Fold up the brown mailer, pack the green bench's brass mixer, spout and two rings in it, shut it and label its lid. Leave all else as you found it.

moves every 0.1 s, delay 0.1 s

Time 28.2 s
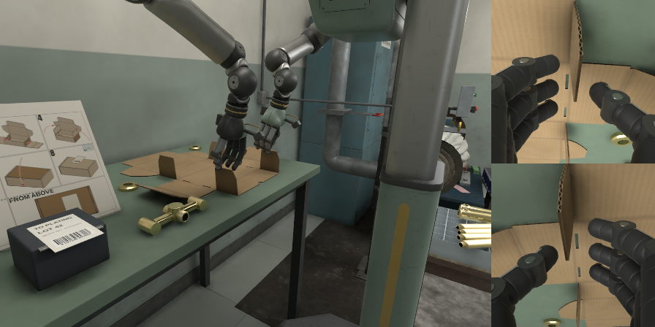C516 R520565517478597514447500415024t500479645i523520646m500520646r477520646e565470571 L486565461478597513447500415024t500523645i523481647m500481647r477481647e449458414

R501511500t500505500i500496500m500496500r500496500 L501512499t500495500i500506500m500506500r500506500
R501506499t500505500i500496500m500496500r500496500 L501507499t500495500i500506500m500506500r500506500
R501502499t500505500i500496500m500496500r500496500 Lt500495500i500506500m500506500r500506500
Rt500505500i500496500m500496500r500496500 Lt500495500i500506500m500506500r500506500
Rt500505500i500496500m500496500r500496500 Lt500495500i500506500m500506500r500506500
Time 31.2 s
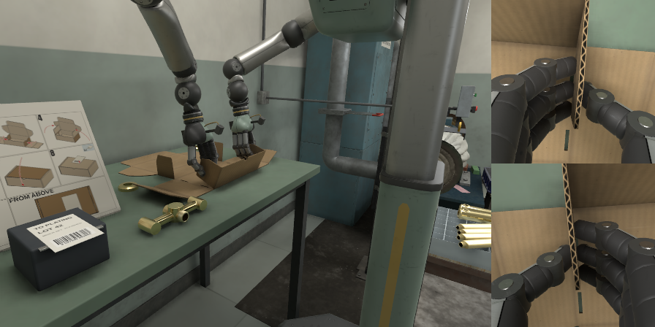C516 R503574527517598489447500415000t500494643i523508645m500509646r477510647e546464563 L469573472518598490448501415000t500510644i523495646m500495646r477495647e450457422

R498512503504500505500 L497514499503500506500
R498512503504500505500 L497515499503500506500
R499510501504500504500 L499513498503501505500
hold
R502504500
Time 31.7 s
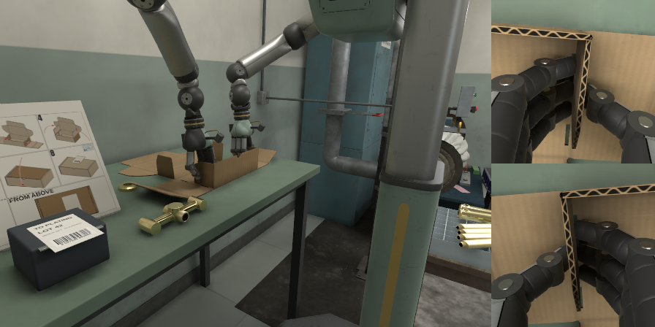C516 R501578528510599493447500415000t500494643i523508645m500509646r477510647e547465563 L467577474510599494448501415000t500510644i523496646m500495646r477495647e450458422

Ri500490497
R502503500501500501500
hold
Rt500509496i500495499m500493498r500492497 Lt500490496i500506498m500506498r500507497
Rt500499500i500500499m500499500r500500501 Lt500499500i500501500m500501500r500501500
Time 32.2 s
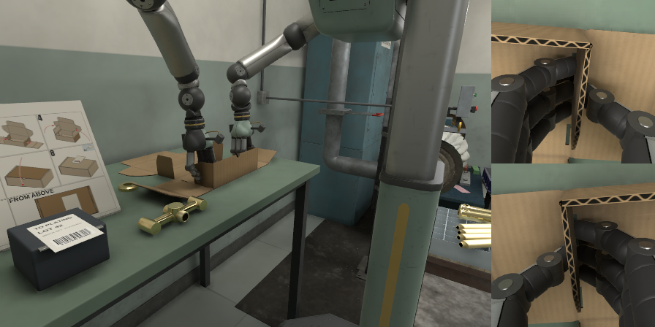C516 R501578528510599493447499415000t500493644i523508646m500509646r477510647e547465563 L467578474510599495447501415000t500510644i523495646m500495647r477494647e450458422

Rm500501500r500501500 Lt500501500i500499500m500499500r500499500
Ri500501500 L502504496
R503501499t500500499i500501500m500501499r500501499 Lt500500499i500500499m500499499r500499499
Rt500499500i500501500m500501500r500502500 Lt500501500i500500499r500498500
Rt500495500i500505500m500505500r500505500 L501500498t500505500i500496500m500495500r500495500
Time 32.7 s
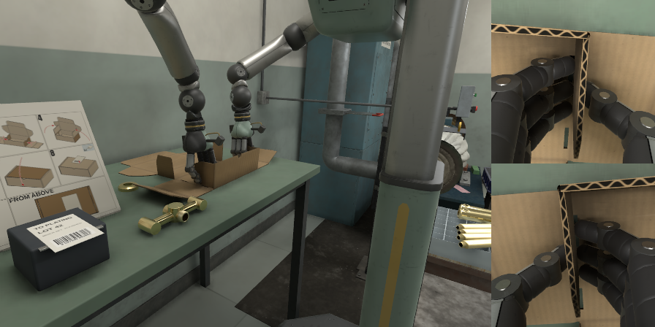C516 R501578528509599494447500415002t500491644i523510646m500511646r477512647e548466564 L467579473509599495447500415001t500512644i523493646m500493646r477493647e451459421

Rt500488500i500511500m500510500r500508499 Lt500510500i500488500m500488500r500489500
Rt500486501i500513501m500512501r500510500 Lt500513500i500486500m500486500r500486499
Rt500485501i500513501m500512500r500511500 Lt500511500i500488500m500488500r500488499
Rt500486501i500512501m500511500r500511500 Lt500506501r500492500
Rt500487500i500512500m500511500r500511500
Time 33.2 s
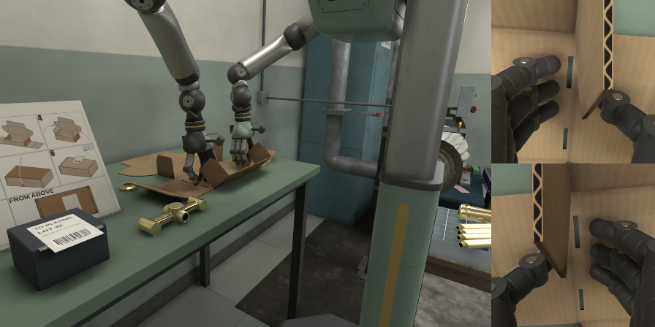C516 R501579528509599494447500415032t500475645i523526647m500525646r477525647e548466564 L467579473509599495447500415029t500525644i523479646m500478646r477479646e451459421

Rt500487500i500512500m500512500r500512500 Lt500500501
Rt500487500i500512500m500512500r500512500 Lt500499500
Rt500487500i500512500m500512500r500512500
Rt500491500i500508500m500508500
Ri500503500m500504500
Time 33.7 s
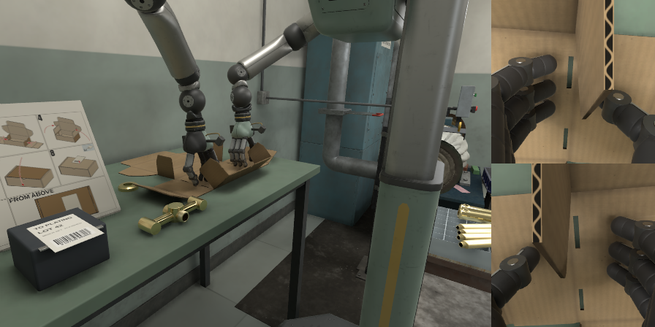C516 R501579528509599494447500415066t500458645i523543647m500542647r477541647e548466564 L467579473509599495447500415030t500525645i523477646m500477646r477477647e451459421

hold
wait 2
R501498499
L500498499
hold
R500499500
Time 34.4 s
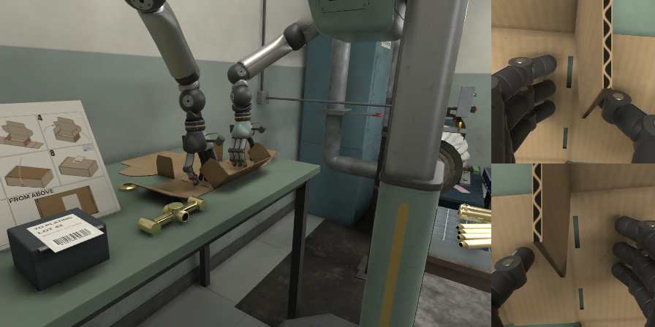C516 R501578528509599494447500415069t500456645i523543647m500543647r477543647e548466564 L467578473509599495447500415030t500525645i523477646m500477646r477477647e450459421

R500491500 L500492500
R499479500501500501500 L499479500500500501500
R497467501501500502500 L497466501501500501500e493479497
R496457501501500502500 L497458501501500502500e491471492
R494457496501500501500 L493457503e493473494
